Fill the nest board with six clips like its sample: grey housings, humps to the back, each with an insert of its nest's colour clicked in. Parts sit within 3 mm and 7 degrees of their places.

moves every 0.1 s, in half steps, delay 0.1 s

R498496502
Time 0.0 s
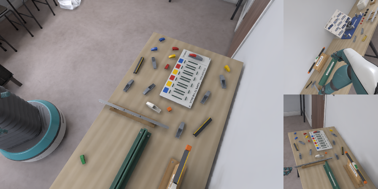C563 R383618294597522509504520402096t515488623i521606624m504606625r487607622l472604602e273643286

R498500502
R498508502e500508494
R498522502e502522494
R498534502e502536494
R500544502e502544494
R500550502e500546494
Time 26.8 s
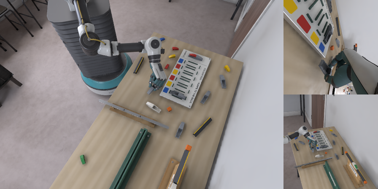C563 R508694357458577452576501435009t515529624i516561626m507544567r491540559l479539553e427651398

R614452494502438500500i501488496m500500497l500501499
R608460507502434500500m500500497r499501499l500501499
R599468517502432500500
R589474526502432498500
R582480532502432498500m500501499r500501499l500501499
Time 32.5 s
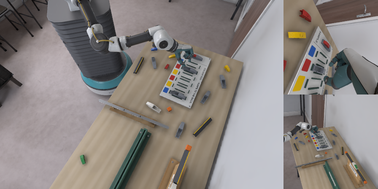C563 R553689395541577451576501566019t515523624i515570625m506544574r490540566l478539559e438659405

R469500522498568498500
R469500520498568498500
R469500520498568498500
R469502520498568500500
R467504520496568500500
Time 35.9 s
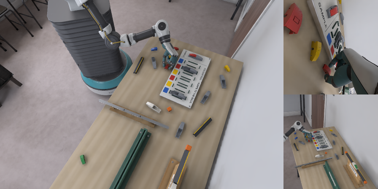C563 R528703399469575442588500452011t515529624i516566625m506544574r490540566l478539559e445686438

Rt500504500i500496500
Rt500504500i500495500
Rt500504500i501495500
Rt500503499i500497499
Rt501507497i501493497m500500498r500500498l501501498
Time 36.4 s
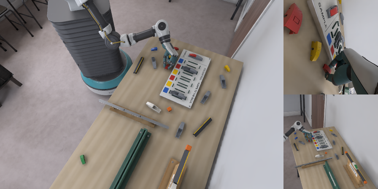C563 R528703399469575442588500452004t515533625i516561626m506544574r490540566l478539559e445686438

Rt501512496i502489496m500500497r500500497
R498488500t501511496m500500497r500500497l501500497
R498474500t501511497m500500497r500500497l500500498
R512454501500490500500m500500497r500500497l500500498
R540440504500470502500m500500497r500500497l500500498
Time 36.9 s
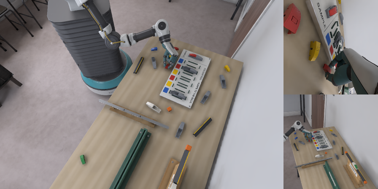C563 R528700399469575442588500452002t515535624i516560625m507544570r490540562l479540556e446685437

R562434503498450504500
R568438503498440506500m500500497r500500497l501501498
R564446501498434506500
R560450501498432504500m500500497r500501498l500501498
R560454501498432504500
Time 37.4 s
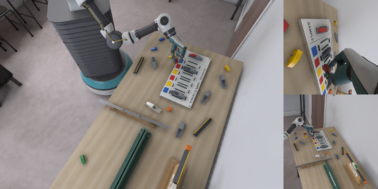C563 R542688399489574434599504488002t515535624i516560625m507544566r490540559l479540553e450680433

R564454501498432504500m500500497r499501498l500501498
R566456501500438504500
R562464499500452502500
R546474500500470500500m500501499r500502499
R524484501500486500500
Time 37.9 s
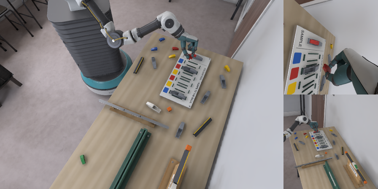C563 R558679398520574435592508538002t515535624i516560625m507544563r490541556l478542551e455671426

hold
hold
hold
hold
hold
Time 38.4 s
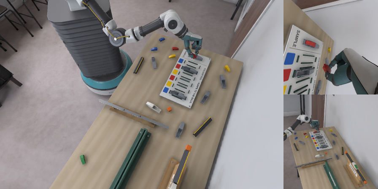C563 R562678398524574437590508543003t515535624i516560625m507545562r490543556l479542551e457669426

B497498500
B489495501
B482491501
B480490501
B486493501
hold
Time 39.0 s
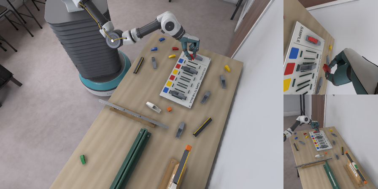C563 R557677394524574437590508543003t515535624i516560625m507545562r490543556l479542551e452669422

hold
hold
hold
hold
R494494496
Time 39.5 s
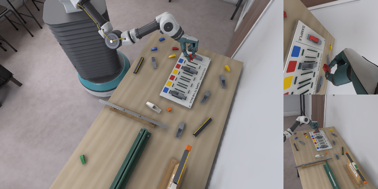C563 R557678394524574437590508544003t515535624i516560625m507545562r490543556l479542551e452669422

hold
hold
Rt502510497
hold
hold
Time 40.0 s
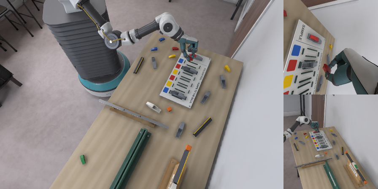C563 R556678394524574437590508544003t516535624i516560625m507545562r490543556l479542551e451669422

R496500500500490500500
R494508498500474502500
R494518496498458502500
R492528496498446504500
R494538498498440504500
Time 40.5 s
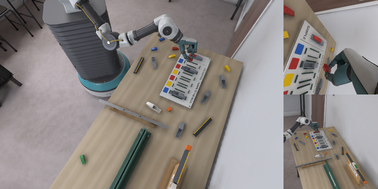C563 R556680393534574442580509559003t516535624i516560625m507545562r490543556l479542551e446666415

R494544498498438506500
R496546498500448504500
R496546498500460502500
R496532500500474500500
R496514502500488500500
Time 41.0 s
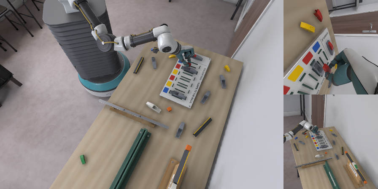C563 R556691393552575459551512585003t516535624i516560625m507545562r490543556l479542551e444662410

hold
hold
R498504500502498500500
R498512496504498502500
R498516496
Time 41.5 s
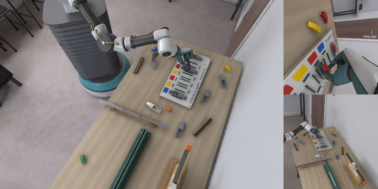C563 R556694393554575462545512588003t516535624i516560625m507545562r490543556l479542551e445662410

R500512498
R502506504
R502500506502500498500
R500500502508500496500
R496500496514500493500
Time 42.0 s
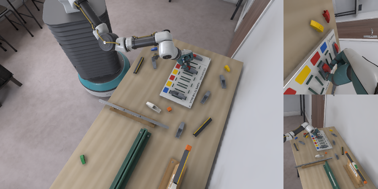C563 R557697393554576464545510589003t516535624i516560625m507545562r490543556l479542551e446663412

R494500494516500491500
R494500496514500491500
hold
hold
hold
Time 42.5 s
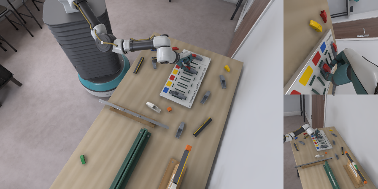C563 R557698392559576471545499589003t516535624i516560625m507545562r490543556l479542551e444661409

hold
Rt501508498i500492498
Rt500503499i500497499
Rt500499500i500501500
Rt500497500i500503500
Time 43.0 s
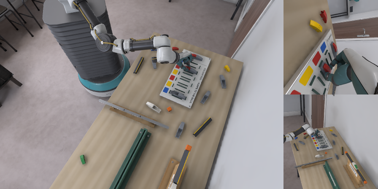C563 R557698392558576471545499589004t516534624i516561625m507545562r490543556l479542551e444661409

Rt500495500i500505500
hold
Rt501497500
Rt500498500m500499504r500499504l500499503
R496490502m500499506
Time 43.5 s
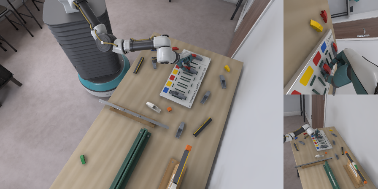C563 R557698392558576471545499589012t516529624i516566625m507545562r490543556l479542551e444661409

R496474502m500500507r500498507l500498506
R492460502500502500500
R472460509500510500500i499500500m500500502r500501503l500500503
R449474521500522500500m499500502r500500502l501500502
R435486531500528500500m499500502r500500502
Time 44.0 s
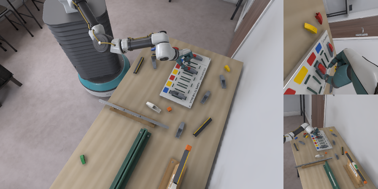C563 R553692394556576467551499586012t515528624i515566626m507544570r490541564l478540558e436659403

R436490535500532500500m500500502r500499502
R442492533500534500500m500500502l500500501
R445494531502536502500m500500502
R445496531502538502500m500500502
R445496531502538500500
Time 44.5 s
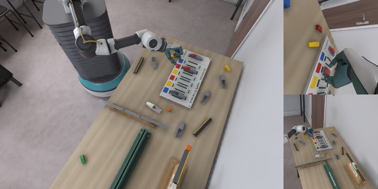C563 R540691400546576455570500571012t515528624i515566626m506544573r490540566l479539559e423651393

R443498531500540500500
R438498533500546500500
R428500538502552500500
R418502542502556500500
R410506545500556500500
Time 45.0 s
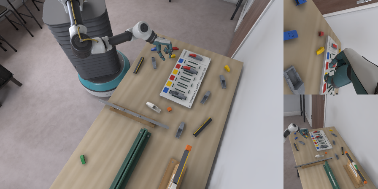C563 R524692408527577442591499541012t515528624i515566626m506544574r490540566l479539559e418647390

R414508542500546502500
R426508536500532502500
R451504522498518502500
R475504511
hold
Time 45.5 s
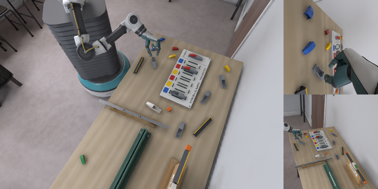C563 R507694415509577437599500513012t515528624i515566626m506544574r490540566l479539559e411675406

hold
hold
hold
R500498504
R502500504
R502500504
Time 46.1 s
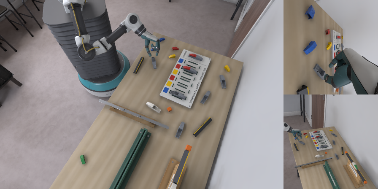C563 R507694415508577436599500513012t515528624i515566626m506544574r490540566l479539559e411678408

hold
hold
R498498500t499499500i500501500
R499510488t499493500i500506500
R501524476
R502532468t500495500
